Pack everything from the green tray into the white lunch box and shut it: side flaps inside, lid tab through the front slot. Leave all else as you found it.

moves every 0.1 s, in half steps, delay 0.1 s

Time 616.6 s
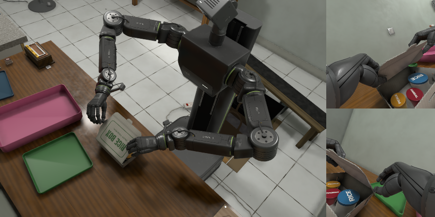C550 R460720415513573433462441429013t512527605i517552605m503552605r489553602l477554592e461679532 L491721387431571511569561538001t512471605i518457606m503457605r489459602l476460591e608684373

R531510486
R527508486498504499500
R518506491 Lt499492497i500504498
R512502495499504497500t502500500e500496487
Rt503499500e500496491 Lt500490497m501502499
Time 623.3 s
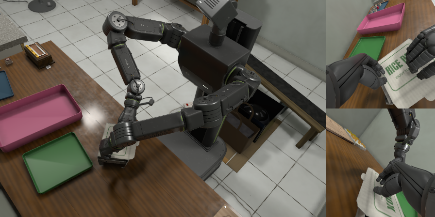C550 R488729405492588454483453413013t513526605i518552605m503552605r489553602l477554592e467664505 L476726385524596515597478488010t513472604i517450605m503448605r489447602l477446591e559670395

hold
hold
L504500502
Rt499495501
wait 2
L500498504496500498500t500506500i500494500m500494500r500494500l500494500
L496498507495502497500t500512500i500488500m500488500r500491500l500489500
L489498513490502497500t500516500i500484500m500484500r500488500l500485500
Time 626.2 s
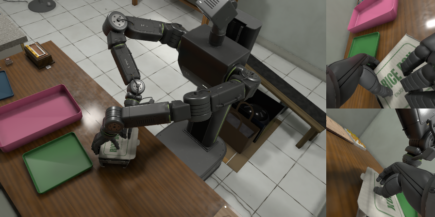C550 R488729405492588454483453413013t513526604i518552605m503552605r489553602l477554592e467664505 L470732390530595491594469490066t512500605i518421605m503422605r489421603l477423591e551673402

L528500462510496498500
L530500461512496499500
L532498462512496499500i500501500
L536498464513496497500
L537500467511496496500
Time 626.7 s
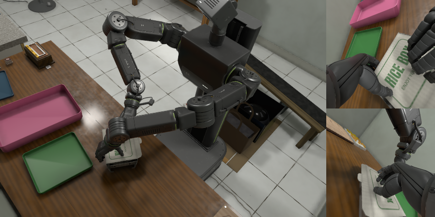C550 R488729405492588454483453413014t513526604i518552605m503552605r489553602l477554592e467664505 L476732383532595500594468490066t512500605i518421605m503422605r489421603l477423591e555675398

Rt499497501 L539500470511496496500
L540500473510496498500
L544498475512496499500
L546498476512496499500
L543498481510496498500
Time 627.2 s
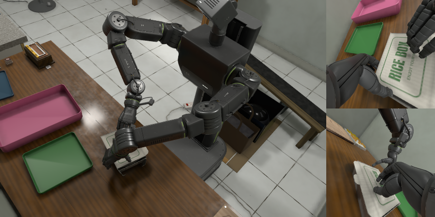C550 R488729405492588454483453413013t513526605i518552605m503552605r489553602l477554592e467664505 L484732377533594508594468490066t512500605i518421605m503422605r489421603l477423591e561675392

L536500486508496497500
L529500492508498497500
L521500495
L513498497
L507498499i500502500
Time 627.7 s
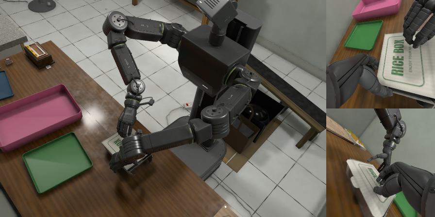C550 R488729405492588454483453413013t513526605i518552605m503552605r489553602l477554592e467664505 L489732374534593514594467490066t512500605i518421605m503422605r489421603l477423591e566675388

hold
hold
hold
L501494498
Rt498497500 L498486495501498503500
L503472490508498515500
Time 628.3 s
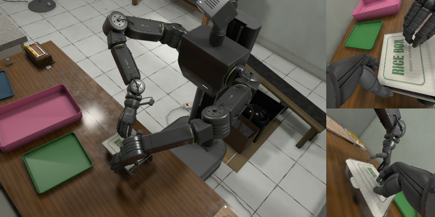C550 R488729405492588454483453413013t513526605i518552605m503552605r489553602l477554592e467664505 L489732374534593514594467490065t512500605i518422605m503422605r489421603l477423591e566675388

L508462488514496531500i500499500e551490469
Rt498497501 L518460487518492540500
L528464485521488544500
L536474486524484541500
L542486487527482540500
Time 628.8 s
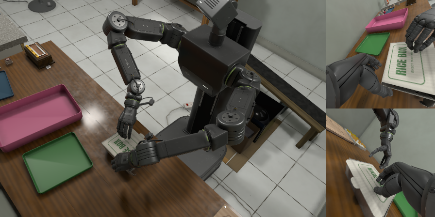C550 R488729405492588454483453413013t512526605i518552605m503552605r489553602l477554592e467664505 L492725371508596527600494494066t512500605i518421605m503422605r489421603l477423591e582674380

L546496487529478537500
L548502488528474534500
L547504490530470530500
Rt500497500 L546506494529468528500
L544510497529466523500
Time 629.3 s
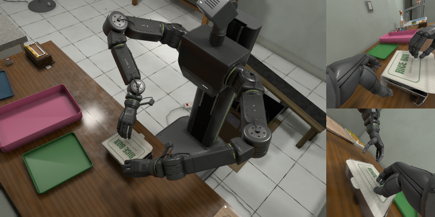C550 R488729405492588454483453413013t512526605i518552605m503552605r489553602l477554592e467664505 L501724369477587544597518514066t512500605i518421605m503422605r489421603l477423591e603681374

L544512502530464521500
Rt500497501e498504499 L543512508529462519500e575512502
L541516511529460514500e569500505
L539518517529458510500e555482507
L537522520529458505500e541476507
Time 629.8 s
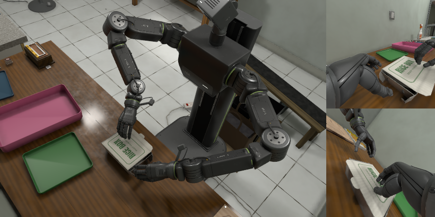C550 R488729405492588454483453413013t512526605i518552605m503552605r489553602l477554592e467664505 L509727370453572551586524546066t512500605i518421605m503422605r489421603l477423591e620683374

L535524524528458498500e528462507
L531526529526458493500e513452506
Rt501497501 L521530530522460487500e486438506
L511536528520460478500e462436506
L498538521512468475500
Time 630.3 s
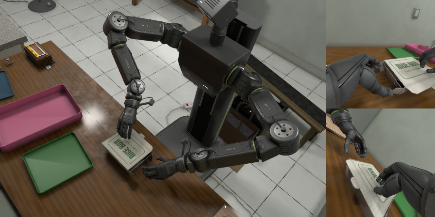C550 R488729405492588454483453413013t512526605i518552605m503552605r489553602l477554592e467664505 L514733376441565547568509573066t512500605i518421605m503422605r489421603l477423591e622673376

L488534516505478476500
L488522512
hold
L498502504499498497500
Rt500497500
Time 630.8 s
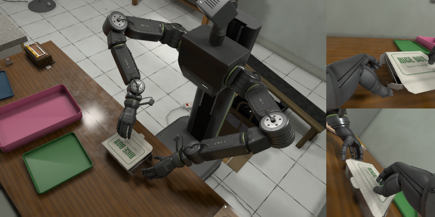C550 R488729405492588454483453413013t513527605i518552605m503552605r489553602l477554592e467664505 L512738378443570543561500580066t512500605i518421605m503422605r489421603l477423591e613666376

hold
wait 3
L497498501
hold
hold
Rt501498501
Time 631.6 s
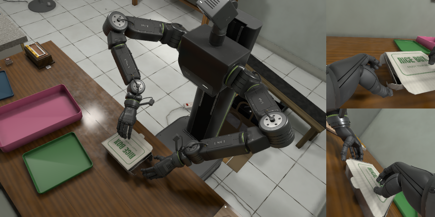C550 R488729405492588454483453413013t512526604i518552605m503552605r489553602l477554592e467664505 L512738378444571543560500580066t512500605i518421605m503422605r489421603l477423591e613666376

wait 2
Ri499502500m501502500r501502500l500504500
Ri499504501m501503500r501504501
Ri499504501m501504502r501504501l500504500
Ri500504501m500504502r501504501l500504500
Ri500504501m500504502r500504501l500504500
Ri500504501m500504501r500504501l500504500
Ri500504501m500504501r500504501l500504500
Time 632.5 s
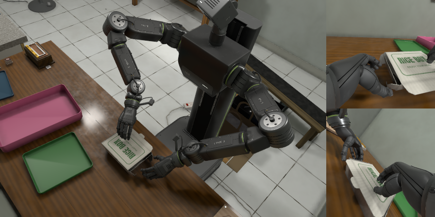C550 R488729405492588454483453413020t513527605i517560607m504560608r491560604l477562592e467664505 L512738378444571543560500580066t512500605i518421605m503422605r489421603l477423591e612666376

Ri500504501m500504501r500504501l501504500
Ri500505501m500505501r500504501l501504500
Ri500505500m500505501r500504500l501504500
Ri500505500m500505501r500505500l501504499
Ri500505500m500505501r500505500l501504499
Ri500505500m500505501r500505500l501504499
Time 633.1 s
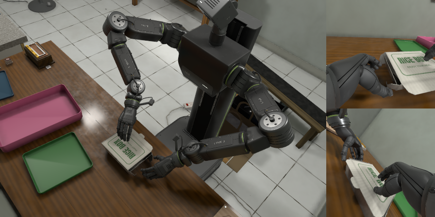C550 R488729405492588454483453413029t513527605i517568608m504568609r491568605l478569591e467664505 L512738378444571543560500580066t512500605i518421605m503422605r489421603l477423591e612666376

Ri500505500m500505501r500505500l500504499
R500502500502502501500i500505500m500505501r500505500l500504499
R500502500504502500500i500505500m500504500r499505500l500504499
R500500500512500499500i500505500r499505500l500504499
R501502498517500497500i500505499m500502499r500505500l499504499
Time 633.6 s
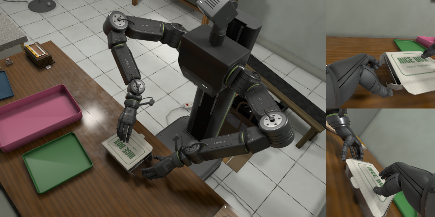C550 R488729405491590457483456412036t513527605i517576608m504575610r490576605l479576590e468662504 L512738378444571543560500580066t512500605i518421605m503422605r489421603l477423591e612666376

R500502496522500495500i500505499m500503499r500505500l499504499e523462476
R500502496524500496500i500502500m500503500r500505499l499504499e523466476
R500502496525500495500m500504500r500505499l499504499e525466477
R501502498525500495500i500502500m500504500r500505499l499504499e529466474
R501502498522500495500i500504499m500503499r500505499l499504499
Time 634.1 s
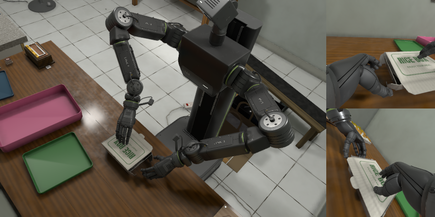C550 R488729405495596473482472406040t513528604i517580607m504580610r490584604l477582588e473654499 L512738378444571543560500580066t512500605i518421605m503422605r489421603l477423591e612666376

R501500498517500497500m500503499r499505499l499504498e525474477
R501500498512500499500i500502499m500503499r499504499l499503498
Ri500502499m500503499r500504499l499503498
Rm500503499r500504499l500502499
Ri501502500m500504499l501500500
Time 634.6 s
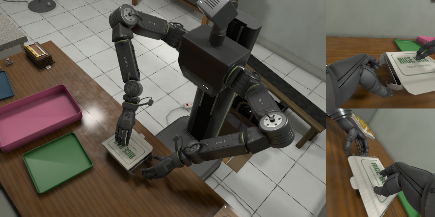C550 R488730405496598481481481404042t513527604i517580607m504584608r489591603l476588586e477650496 L512738378444571543560500580066t512500605i518421605m503422605r489421603l477423591e613666376

Rm500504500r500503499l501500500
Rm500504499r500502499l500501500
R501500503501500498500i500503499m500503499r500502499
R501502503508500497500i500504499r500502499l499501499e512492488
R500502500515500496500i500504499m500503499r500502499l499502499e527480478
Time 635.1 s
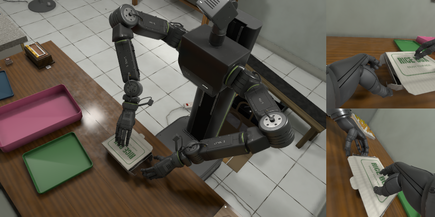C550 R488730405497598483481482403047t513527604i518584606m504590607r489594601l476588585e478649496 L512738378444571543560500580066t512500605i518421605m503422605r489421603l477423591e613666376

R500502500520500496500i500504499m500503499l500501499e536474469
R501500498517500497500t500496501i500503499m500503499
R501500498514500498500m500503499l500502499e525484477
R500500500510500498500i500502499m500503499l500500501
Ri500502499m500503499l500500501
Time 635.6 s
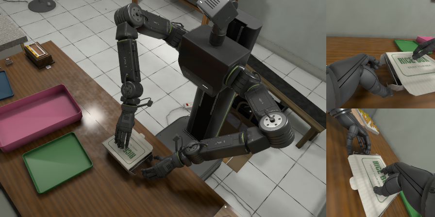C550 R488730404499600495481495402052t513527605i518589604m504594605r489596601l476590584e484644491 L512738378444571543560500580066t512500605i518421605m503422605r489421603l477423591e612666376

Rm500503499l500501500
Ri500502499
L501498503
Ri500502499
Ri500502499
R499500502502500501500 Lt500495500i500506500m500506500r500504500l500505501
R499500502504500500500e492512498 L499500506500502500500t500489500i500512500m500511500r500510500l500511501
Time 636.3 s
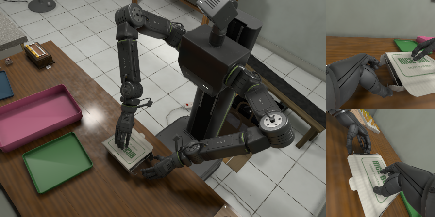C550 R488730404499600496481496402052t513526605i518585605m504597604r489596601l475591584e484644490 L512738378444571543560500580065t512500605i518422605m503422605r489421603l477423591e613666376

R499502502505500498500i500503499e487518500 L498500508t500489500i500513500m500512500r500511500l500512500e501512498
R501502503505500498500e484522501 L498502508500504500500t500489500i500512500m500512500r500511499e502514496
R501502503505500498500e487518500 L498502508t500490500i500512500m500512500r500512499l499507499e502514496
Re491514500 L498500508t500490500i500511500m500512500r500512500e499510497
L498500508500502500500t500490500i500505500m500505500r500505500l500505500e499510497
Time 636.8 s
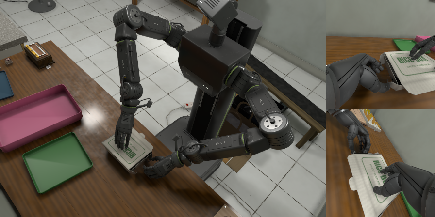C550 R488730404500600500481500402053t513526605i518586605m504597604r489596601l475591584e482647491 L511738379444571544562500579030t512484605i518441605m503441605r489439602l477439592e613668376

L497502510500504500500t500496500i500503500m500504500r500505500l500504500e499510497
Ri500502499 L497502510t500495500e499510497
L498502508t500496499i500503500e499510497
L498500508500502500500t501491498i500505499m500503499e501506498
L498500508t500499500i500501500m500500499e501506498
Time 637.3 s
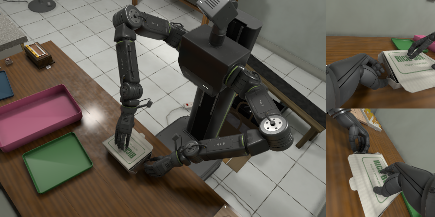C550 R488730404500600501481501402052t513526605i518585606m504597604r489596601l475591584e482647491 L511739380445571545563500577016t513475604i518447605m503446605r489446602l476444592e613670375

Ri500503499 L500502509500504500500i500498500m500499500e501508498
L498502508e499510497
L498502508i500499500
hold
hold
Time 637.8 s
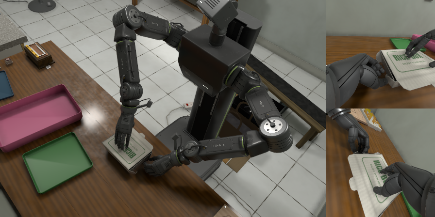C550 R488730404500600501481501402053t513526605i518586605m504597604r489596601l475591584e482647491 L511739381446571546565500576015t512474605i518446605m503446605r489446602l476444592e614671375

hold
R499500502500500500500
R499500502503500499500i500502499e488516501 L499498502500498500500t500501500
Re486522502 L498498504500496500500e501510498
R499500502503500499500 L498498504500494500500e501512498
Re490516502 L498498504500494500500e504514497
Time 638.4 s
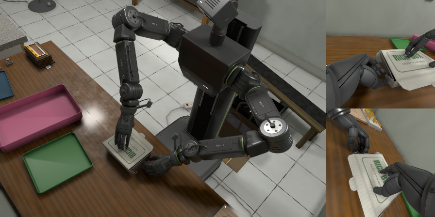C550 R488730404501600502481502402053t513526605i518585605m504597604r489596601l475591584e480649491 L510740382445570545564500577016t512475604i518447605m503446605r489446602l476444592e614672375

R501500503502500501500 L498496504498494499500e501512498
Ri501503499m499500499 L497498505498494499500e504512497
Rm498500499 L497498505500494500500e504510497
Lt501500500e501508498
Rm500500501
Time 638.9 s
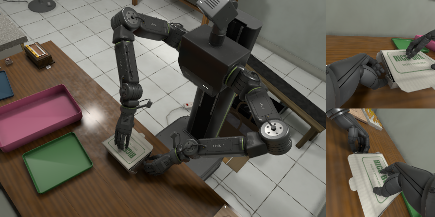C550 R488730404500600503481503402054t513524605i518586605m502597604r489596601l475591584e480650491 L510739382444571543560500580016t512475604i518447605m503446605r489446602l476444592e615675375

hold
hold
R499502502m502499500
Ri500502499m503499500e488516501 Lt502500500
R501504503m503499500 L499498502500498500500
Ri499502499m503499500
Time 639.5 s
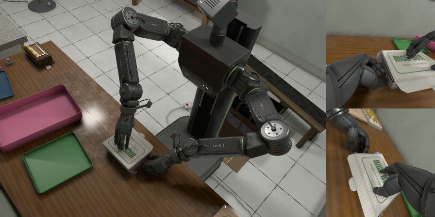C550 R488730404500600503481503402054t513524605i518585606m504597604r489596601l475591584e479651492 L510739382443571543560500580016t512475604i518447605m503446605r489446602l476444592e615675374

Rm501499500
hold
R501500503500500500500m498499501 Lt502500500
Ri501503499m497499501
hold
Rm499500500 Lt502500500
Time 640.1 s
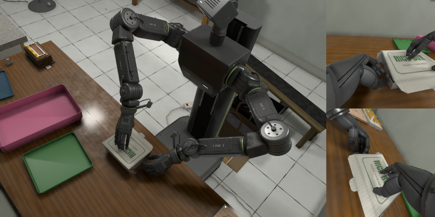C550 R488730404500600503481503402054t513524605i517585605m503597604r489596601l475591584e478651492 L510739382443571542559499581016t513475604i518447605m503446605r489446602l476444592e615675374

hold
Ri501502499 L501498503500502500500
Ri502502499 L501498503500506500500t502499500
Re491514500 L500498504500512500500
L500498504500514500500e496500500
L500500504498516499500
Ri500503499 L502500505500516500500
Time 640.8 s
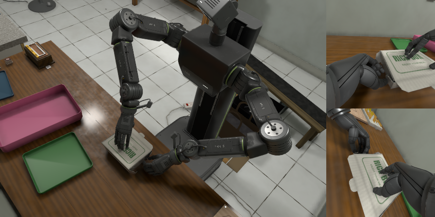C550 R488730404500600503481503402054t513524605i519584606m503597604r489596601l475591584e477652492 L510739382446571546564499577016t513475604i518447605m503446605r489446602l476444592e615674375

Rm500500499 L502498505500516500500
Ri499503499 L499498506500516500500
L500498504498514499500t501501501
R499502502i499502499m500500501
Ri499502499
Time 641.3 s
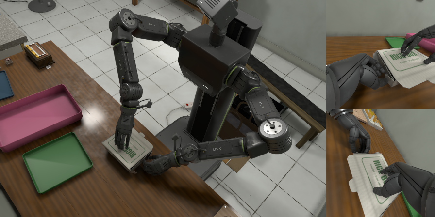C550 R488730404500600503481503402055t513524605i518585606m503597603r489596601l475591584e477653492 L510739383452571551573500569015t513474605i518447605m503446605r489446602l476444592e613672375

L501498503500502500500t500501500
Ri501503499
Ri501503499
Ri502502499 Lt500501500
hold
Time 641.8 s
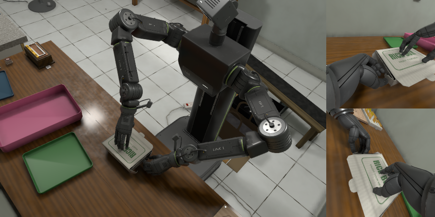C550 R488730404500600503481503402054t513523605i518584606m503597604r489596601l475591584e477653492 L510739383453571552574500568016t513475605i518447605m503446605r489446602l476444592e613671375

hold
Ri499503499m500500499
Rm500501499 Lt500496500i500503500m500503500r500503500l500503500
L500498504t500496499i500501500m500501500r500505500l500505500
L502500505t500492498i500503499m500502499
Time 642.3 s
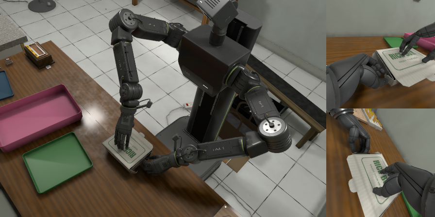C550 R488730404500600503481503402055t513524605i518584606m504597604r489596601l475591584e477653492 L510739383453571552574500568012t513473605i518448605m503448605r489448602l476446592e613671375

Rm500500501 L504500506t501488496i500505498m500503499
L504500506t501492498i500503499m500502499
L502498505i500502500
Rm500499500 Lt500501500i500500501r500503500l501503500
Ri501502499m500498500 L500498504500496500500
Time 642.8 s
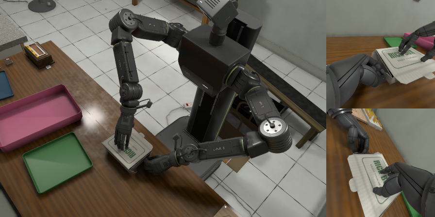C550 R488730404500600503481503402055t513524605i517585606m504598604r489596601l475591584e477653492 L511739384452571552574500568003t513466603i518450605m503450604r489451602l477449592e614672375

Rm500499500 L500498504500492500500m500500501l500503500
L499498506499490502500
L498498504499490502500
Rm499499501
hold
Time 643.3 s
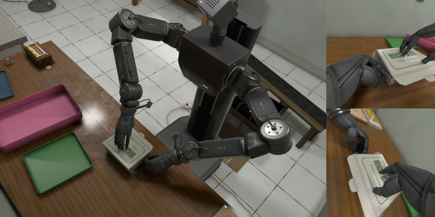C550 R488730404500600503481503402054t513524605i518584606m503597604r489596601l475591584e477653492 L510739384449571549569500572004t512467602i518451605m503450605r489453602l476452592e615674375

Ri500503499 Lr500497500l500496500
hold
hold
L500500504500494500500
L499500506500488500500
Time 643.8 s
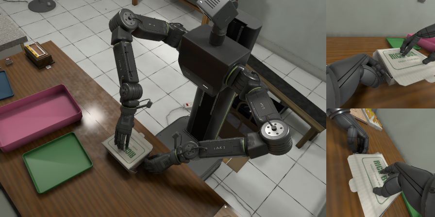C550 R488730404500600502481502402054t513524605i518585606m503597605r489596601l475591584e477653492 L510739384448571548569500573004t512467603i518451605m503450605r489451602l476448592e615675375

L499498506500482500500
L497498505500482500500
L497498505500480500500
L500498504500482500500
L500498504500486500500
